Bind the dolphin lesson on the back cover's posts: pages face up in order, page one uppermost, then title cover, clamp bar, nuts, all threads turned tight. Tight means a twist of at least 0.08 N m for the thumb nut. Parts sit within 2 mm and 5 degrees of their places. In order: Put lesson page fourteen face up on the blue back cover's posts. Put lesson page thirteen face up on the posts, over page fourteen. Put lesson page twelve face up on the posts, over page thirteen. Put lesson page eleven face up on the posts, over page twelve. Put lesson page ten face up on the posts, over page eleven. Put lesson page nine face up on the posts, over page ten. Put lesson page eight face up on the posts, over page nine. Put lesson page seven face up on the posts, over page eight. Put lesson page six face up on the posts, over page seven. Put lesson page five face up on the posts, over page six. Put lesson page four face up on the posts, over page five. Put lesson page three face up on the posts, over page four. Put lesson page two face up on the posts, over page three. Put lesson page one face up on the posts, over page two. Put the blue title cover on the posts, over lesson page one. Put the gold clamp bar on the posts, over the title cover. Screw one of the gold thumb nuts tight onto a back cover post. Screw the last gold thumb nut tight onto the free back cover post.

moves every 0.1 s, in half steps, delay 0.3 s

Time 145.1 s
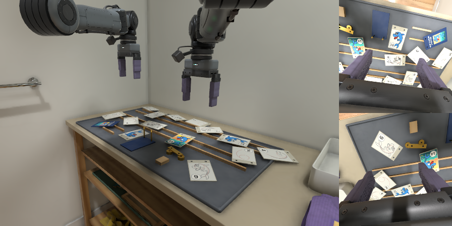C515 R522534407500600500430500571094e517471317 L456521465500600500430500571094e429475380

hold
R501500492 L500500489
R501500477500498500500 L499500474
R503500449500496500500 L501500449500502500500
R503502426500494500500 L500502423
R505502410500492500500 L499502403500502500500
R505500405500492500500 L500500397
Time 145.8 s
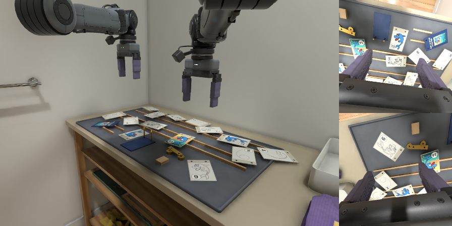C515 R522534399500600500428500570094e516473311 L456521457500600500430500572094e427475374

R504502407498492499500 L501500399500502500500
R506504408497492501500 L503502400
R506510408499492502500 L502514402498502499500
R503518409500492500500 L500530406498504499500
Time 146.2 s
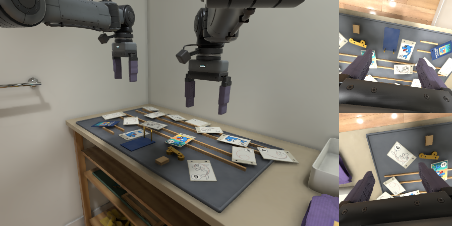C515 R523534380500600500425500566094e514475291 L457521437500600501431499573094e417472356

R505522412500494500500 L501544410
R506522414500494500500 L501552415500502500500
R504516429500494500500 L500552416
R503506449500496500500 L500548416
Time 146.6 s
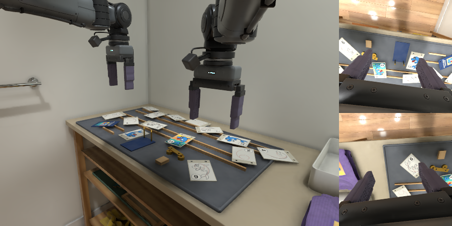C515 R525538358499600500421499561094e510473272 L457529413499600500433500574094e402464345

R501502475 L500534429499502497500
R501502492498498499500 L500516451
L502506473
hold
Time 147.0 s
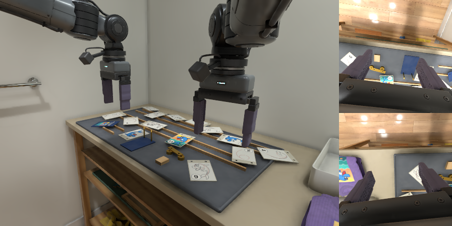C515 R525539348499600500419499559094e508470261 L457537398500600500434500575094e385458349

L501500498
hold
hold
B502502500
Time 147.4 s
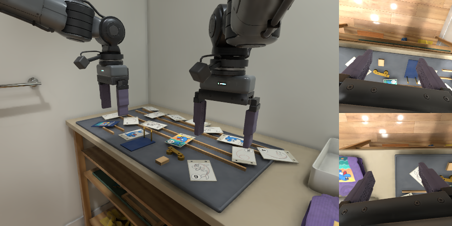C515 R526539348500600500419500558094e509470261 L457538394500600500434500575094e383457350

B506508500
B512515500
B518523500
B523530500
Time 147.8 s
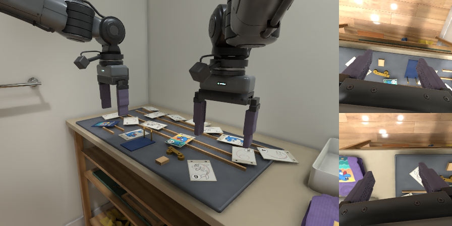C515 R525539351500600500419500558094e508470263 L457538397500600500434501575094e383457352

B528535501
B532540501
B536545500
B538549500
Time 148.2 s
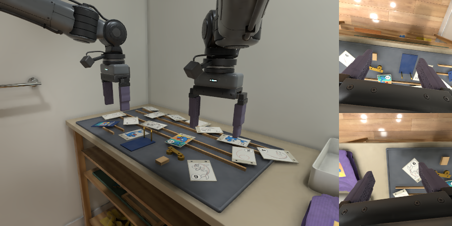C515 R523539369500600500418500558094e507470279 L455538415500600500434500575094e381457368

B540551500
B541552501
B541552501
B540551500
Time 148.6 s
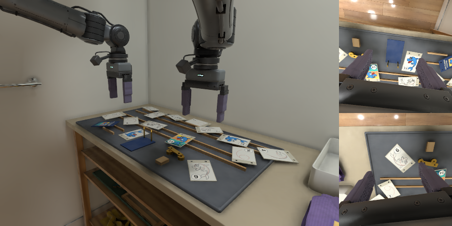C515 R520539393500600500418500558094e504470306 L452538439500600500434500575094e378457395

B539548500
B536545501
B533542501
B529537500
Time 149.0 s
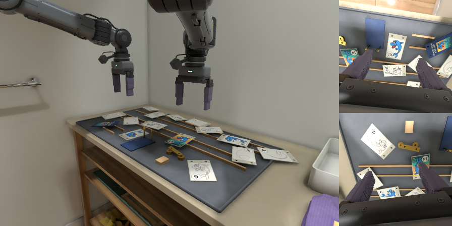C515 R517539422500600500418500558094e501470335 L449538468500600500434500575094e375457424

B525531500
B519524500
B514517500
B508510500
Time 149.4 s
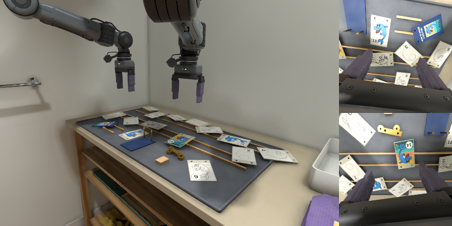C515 R515539446500600500418500558094e498470357 L446538492500600500433500575094e372457445

hold
hold
hold
hold
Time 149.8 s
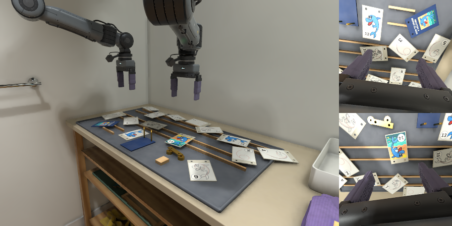C515 R514539451500600500418500558094e498470364 L446538497500600500433500575094e372457451

hold
hold
R500502500 L500502500
R500510500e500510500 L500510500e500510500
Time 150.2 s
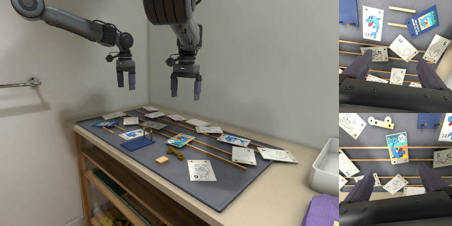C515 R514539450500600500418500558094e498470363 L446538496500600500433500575094e372457451

R500522500e500524500 L500522500e500524500
R500534500e500536500 L500534500e500536500
R500544500e502540501 L500544500e500540500
R500550500e504540500 L500550500e503542499
R500546500e503540499 L500546500e503540499
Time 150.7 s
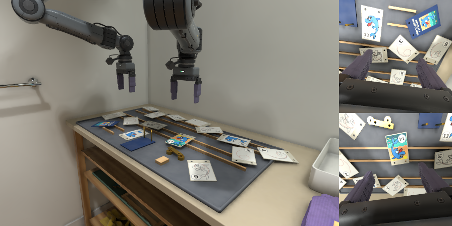C515 R514544450500600500418500558094e498475363 L446543496500600500433500575094e372461451

R500540500e500540500 L500540500e500540500
R500540500e500540500 L500540500e499540502
R500540500e500540500 L500540500e500540500
R500538500e500540500 L500538500e500540500
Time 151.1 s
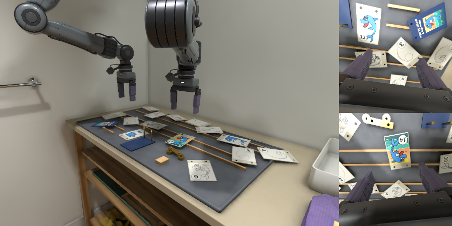C515 R514556450500600500418500558094e498484363 L446555496500600500433500575094e372471451

R500538500e500540500 L500540500e500540500
R500538500e500540500 L500540500e500538500
R500538500e500540500 L500538500e500538500
R500538500e498540499 L500536500e498538499
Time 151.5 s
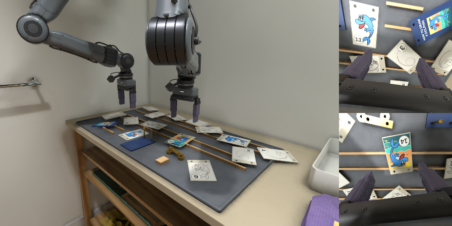C515 R514564450500600500418500558094e499493363 L446563496500600500433500575094e372480451

R499532502e494540500 L498532499e496538500
R499520502e492532499 L498520499e496530500
Re496514499 L500506500
R501502498
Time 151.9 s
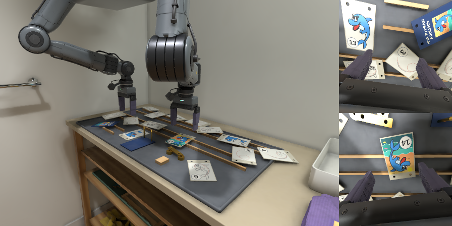C515 R514572450500600500418500558094e498502363 L446571496500600500433500575094e372489451

hold
hold
hold
R502508507
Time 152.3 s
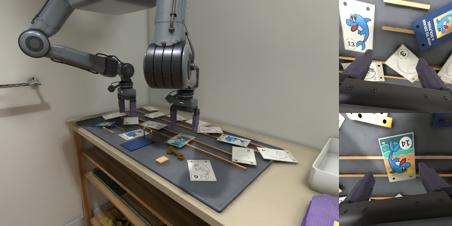C515 R514573450500600500418500558094e497503363 L446572496500600500433500575094e372490451

R503516514
R503522520500502500500
R504526523
R505530521
R503530519500502500500
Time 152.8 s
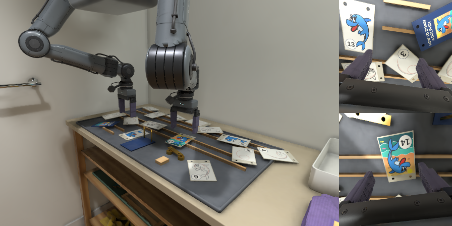C515 R515575452500600499418500558094e499504366 L446572496500600500433500575094e372490451

R502528511
R500524504
R499518502
R500514500
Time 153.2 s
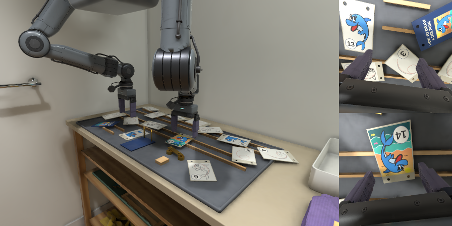C515 R515583457500600499419500559094e502506371 L446572496500600500433500575094e372490451

R502508501
hold
hold
R500502500502500501477
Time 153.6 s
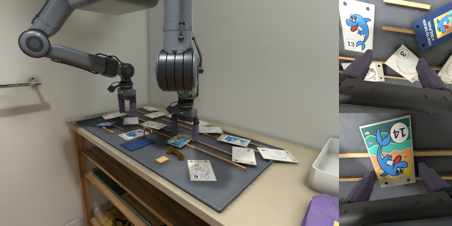C515 R515585457500600499419500559094e503506371 L446572496500600500433500575094e372490451

hold
hold
hold
hold
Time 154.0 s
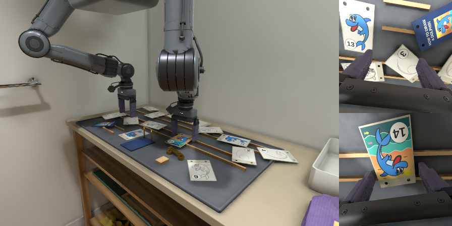C515 R515585457500600500420500560094e503506371 L446572496500600500433500575094e372490451

hold
hold
hold
hold
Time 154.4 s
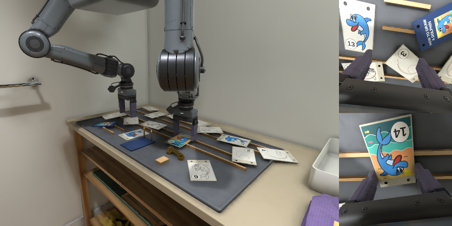C515 R516585457500600500420500559079e503506371 L446572496500600500433500575094e372490451

R497486501 L478500500
R496466500 L457498500
R489442496 L451498500500502500500
R479426494 L457500500
R447444488500504500500 L474500501
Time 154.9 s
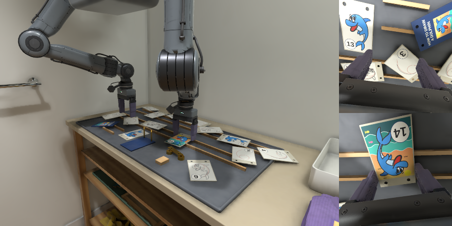C515 R516583457500600500419500559079e502506370 L443572496500600500434500575094e371488446

R414476479498508499500 L491500501501500503500
R399492473498510499500
R398498475500510500500 L501500503500500500500
R396504474501508503500
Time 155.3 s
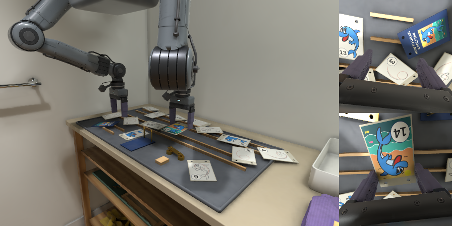C515 R506570455500600500421500561079e503504364 L435571496500600500434501575094e371484440

R397508473499508502500
R398508475499508502500
R405508478500508500500
R430506481500506500500
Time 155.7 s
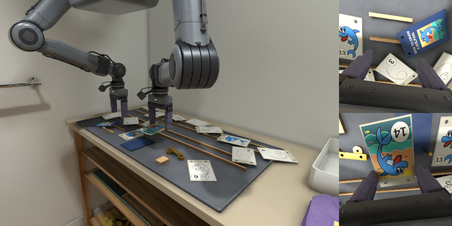C515 R481571448500600500426500567079e514503365 L435571496500600500434500575094e372484440

R458504488499504502500
R479502494
hold
hold
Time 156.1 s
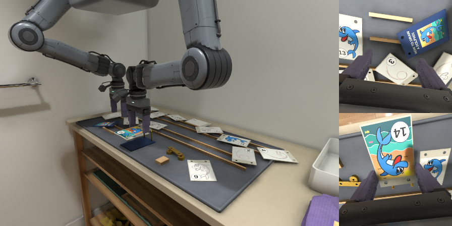C515 R466572444501600500429500571079e519505372 L435571496500600500434500575094e372484440

hold
R515500517
R530500533
R535502537
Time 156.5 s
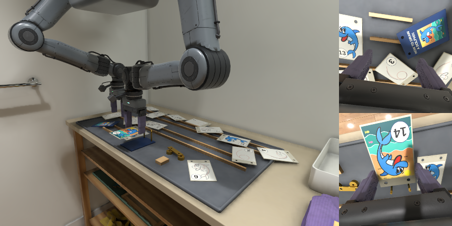C515 R464572443500600500429500571079e518505372 L435571496500600500434500575094e372484440

R533506532
R521508519
R508506507
R502510501
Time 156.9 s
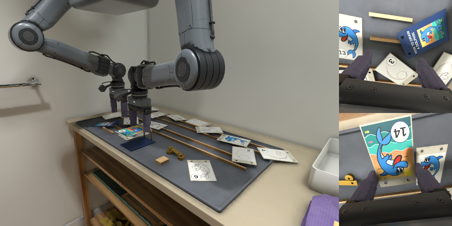C515 R471573451499600499429500571079e513506372 L435571496500600500434500575094e372484440

R500514500
R500516500
R500518500
R500512500
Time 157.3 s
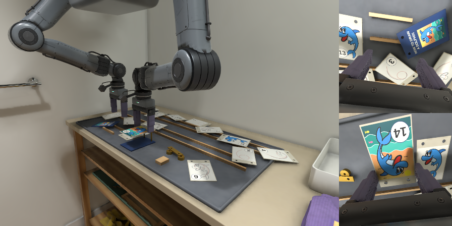C515 R472575451500600499429500571079e513506372 L435571496500600500434500575094e372484440

hold
R500500500
hold
R500502500
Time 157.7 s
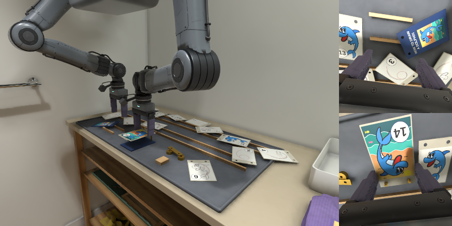C515 R472578452500600500429500571079e513506373 L435571496500600500434500575094e372484440

R500514500
R500526500
R500534500e508502512
R500538500e509502514
R502528501e502502507
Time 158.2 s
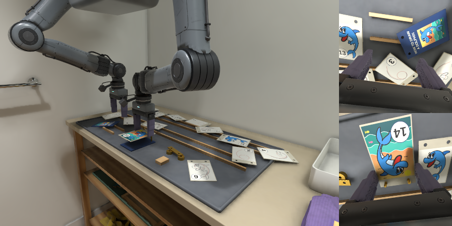C515 R472580452500600499429500571079e512506373 L435571496500600500434500575094e372484440

R498516499500500500510e497500501
R498506499500500500508
hold
hold
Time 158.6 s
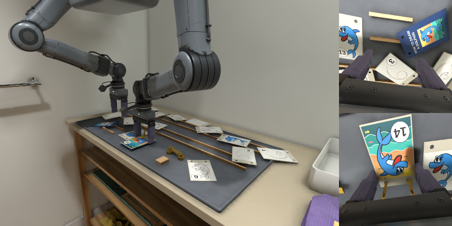C515 R472587452500600500429500571079e513506375 L435571496500600500434500575094e372484440

hold
R500500500
hold
hold
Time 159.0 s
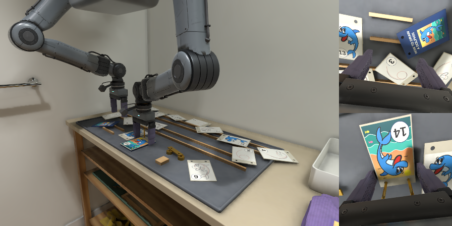C515 R472587452500600500429500571087e513506375 L435571496500600500434500575094e372484440

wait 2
R500484500
R500464500
R502438501
R511422500500494500507 L499500497
R548440499500474500500 L496500483
R584470499500456500500 L496500466
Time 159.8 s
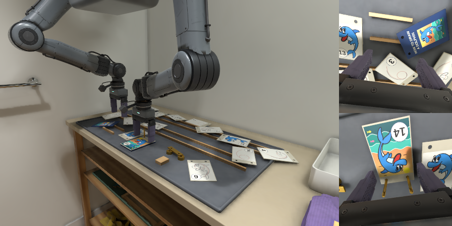C515 R472581452500600500429500571087e513506373 L435571496500600500434500575094e372484440

R602488497500448500500 L497500441
R604496498501446498500 L502500419500500500495
R601500499501446498500 L513502411
R601500501500446500500 L530502413e496532610
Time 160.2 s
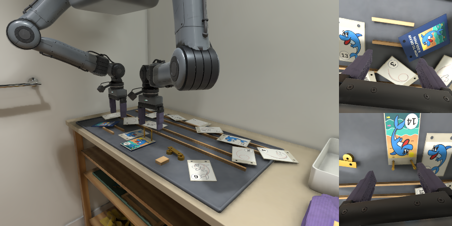C515 R488570451499600500412499548094e508504364 L435571488500600500434500575094e363481447

R605500500500446500500 L554504429
R607500497499446497500 L571506446
R608500497499446497500 L563504471
R606502498501446498500 L546500488
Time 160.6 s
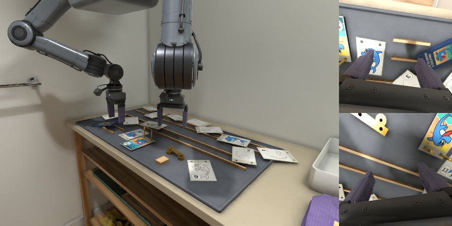C515 R510570451499600500400499507094e496504365 L441572470500600500434500575089e361487471

R600506498500446500500 L522500494
R603506500500446500500 L508500497
R605504500501446498500
R604506498499446497500
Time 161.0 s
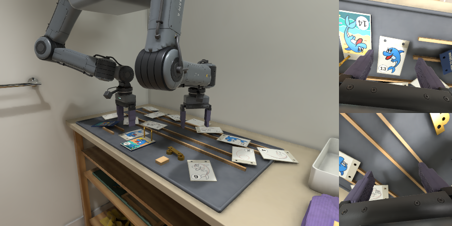C515 R531571451500600500404500471094e492507378 L451573467500600500434500575089e372496479

R602506497498448499500
R598504497500450500500
R575502499501462498500
R548500499501476498500
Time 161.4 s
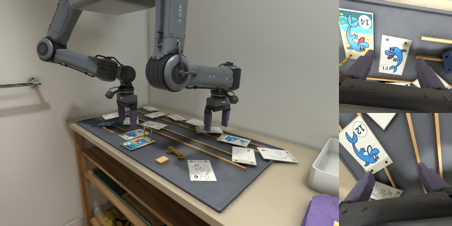C515 R554572451500600500425500434094e503509391 L452573466500600500434500575089e372496479

R520500499500488500500e512500507
R506500500e497500503
hold
hold
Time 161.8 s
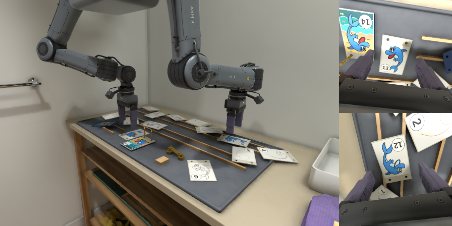C515 R569573451500600500444500417094e512508395 L452573466500600500434500575089e372496479

hold
hold
L502518501
L502536501
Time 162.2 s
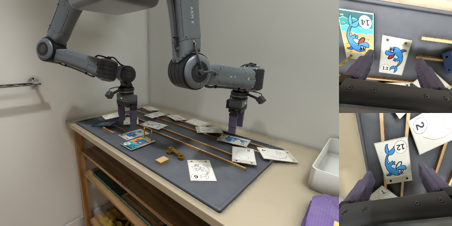C515 R569573451500600500444500417094e512508395 L452573466500600500434500575089e372496479

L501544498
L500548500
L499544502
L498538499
